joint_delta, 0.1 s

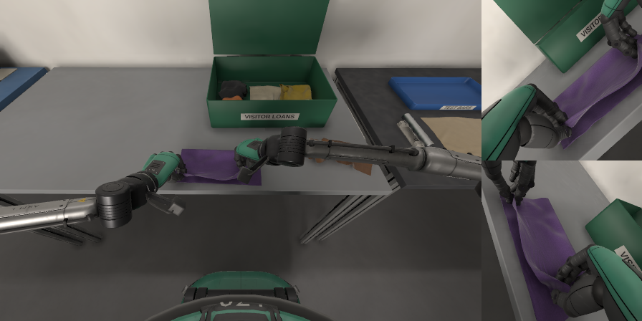R joints 76 45 -92 119 40 -53 48, 442 -15 16, 2 3 -100, 78 63 3, 8, tips 16 36 124, 21 59 125, 4 60 125, -13 60 122, -28 60 109. L joints 75 75 -107 137 -8 -52 91, 424 173 19, 33 -6 -94, -92 20 -33, 0, tips 16 -41 125, 21 -52 126, 4 -49 126, -13 -47 122, -28 -49 110. Torso joints 232. Base. Head 0 46. Camera 139 0 474, 59 0 -81, 0 -100 0

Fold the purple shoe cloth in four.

R498506500507498500501511t500491501i500506501m500505501r500505500l500507500 Lt501483494i499511496m500505497l500500500 B500500500 E500499
